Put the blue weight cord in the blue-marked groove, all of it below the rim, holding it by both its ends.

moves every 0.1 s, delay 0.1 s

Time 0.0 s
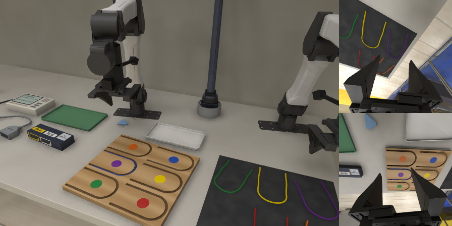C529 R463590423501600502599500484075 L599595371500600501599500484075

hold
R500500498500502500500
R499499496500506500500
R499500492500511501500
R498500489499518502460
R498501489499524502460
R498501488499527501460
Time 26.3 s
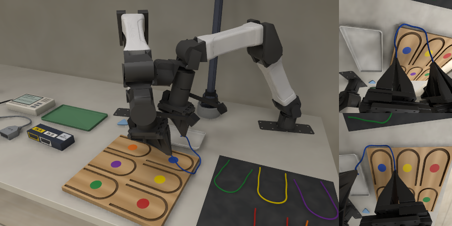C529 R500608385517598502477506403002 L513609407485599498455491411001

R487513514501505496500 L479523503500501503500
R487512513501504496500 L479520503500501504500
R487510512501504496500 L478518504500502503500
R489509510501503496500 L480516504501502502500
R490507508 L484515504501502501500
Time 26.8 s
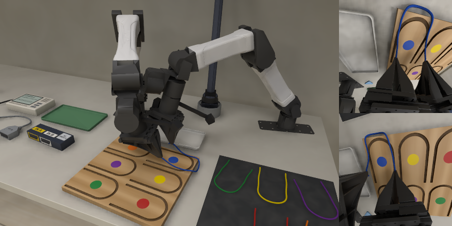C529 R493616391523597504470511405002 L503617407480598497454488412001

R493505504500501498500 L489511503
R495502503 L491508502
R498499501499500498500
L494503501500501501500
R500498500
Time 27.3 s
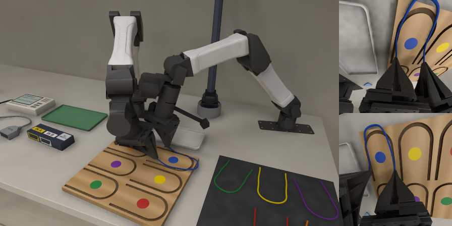C529 R490618393525597505469513406002 L500620408480598498453488412001

hold
hold
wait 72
R500497496500498500500
R500496491500495500500
R499493485500490500500
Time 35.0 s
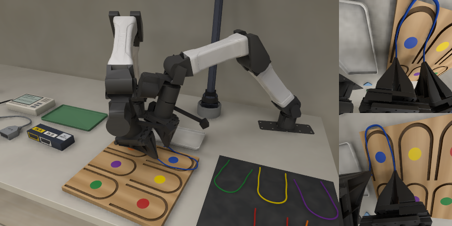C529 R491618393525597506470514405002 L500619408479598498453488413001

R499492482500486501500
R498492481501483501500
R498493483501484500500
R499497492500490499500
R499502502499498500500
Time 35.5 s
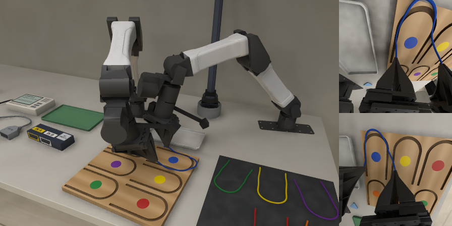C529 R491613385523597511493513401002 L500619408479598498453488413001

R499507509499504499500
R499508512499508499500
R499505512499510499500
R500503511499512499500
R500503511499512499500
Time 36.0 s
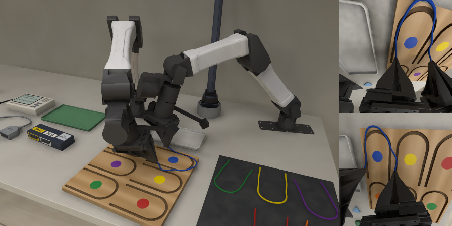C529 R490618389524597509484513402002 L500619408479598498453488413001

R500504511499512500500
R500502509499510500500
R500500506499507500500
R500499503
hold
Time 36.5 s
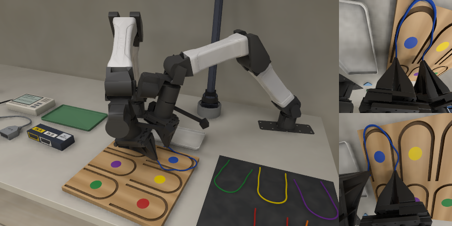C529 R490620393525597505470513406002 L500619408479598498453488413001

hold
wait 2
R499500501500501500500 L497507504
R498502502501501501500 L497510506501500499500
R496505504501501501500 L495511507501499500500
R492508506502501502500 L491509507
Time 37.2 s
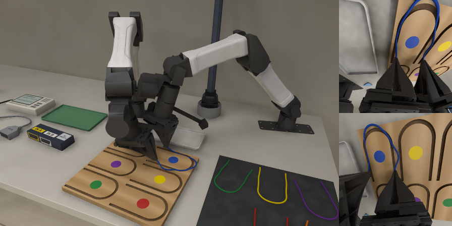C529 R490620394524597505469513406002 L499621409479598498453488412001

R491508507 L489508507501500501500
R491505505 L490509507502500501500
R492504504 L493507506
R494503503499500501500 L493505504
R496502501
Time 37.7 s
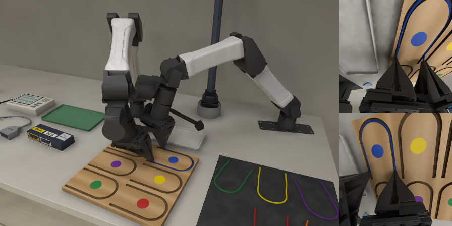C529 R487623396524597507468515406002 L496623411478598499454489412001

hold
R497499500
hold
hold
hold
hold
hold
hold
hold
hold
hold
hold
hold
hold
hold
hold
hold
hold
hold
hold
hold
hold
hold
R499498500
R500498501
R500498500
R499498500
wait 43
R499498500499500501514 L496503502501500501514
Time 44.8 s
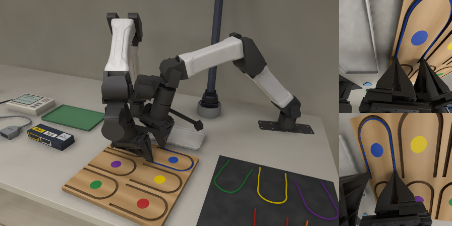C529 R487623396523597507468514406002 L496623411478598499454489412001

hold
hold
L497503502500500500500
R500495499 L497499502
R501489497498501500500 L498491502501500502500
R500480495 L500482503
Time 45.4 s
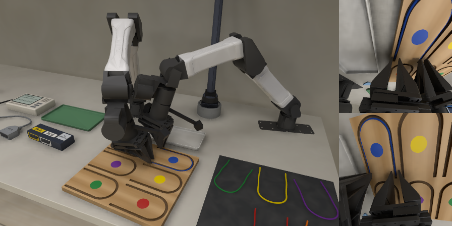C529 R487623396523597507468514406016 L495622411477597499454489412015

R499471494497501500500 L502473506
R493465495497501500514 L505461506500500502514
R480462497 L508453506499500502500
R468463497499500501500 L512450507498500502500
R461470497500500501500 L513455508498501501500
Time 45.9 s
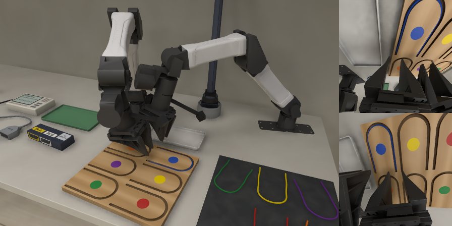C529 R484612395523597506467513407030 L498613413478598501454490412029

R462478498501499501500 L515464509498501500500
R465485499 L513473508
R470490499 L511479507499500500500
R478493499 L508485505
R485496499 L506490503
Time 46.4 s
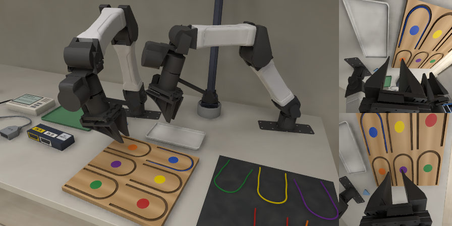C529 R467601394523597506467513406030 L504599416479598499453489413029

L503491501499500501500
hold
L501492502
hold
hold
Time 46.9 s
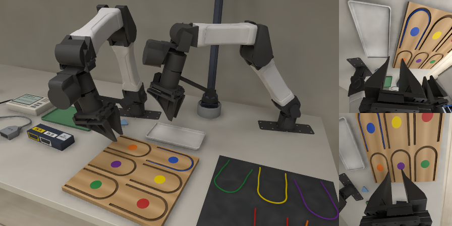C529 R464600394523597506467513406030 L505598416480598499452489413029

hold
hold
hold
hold
hold
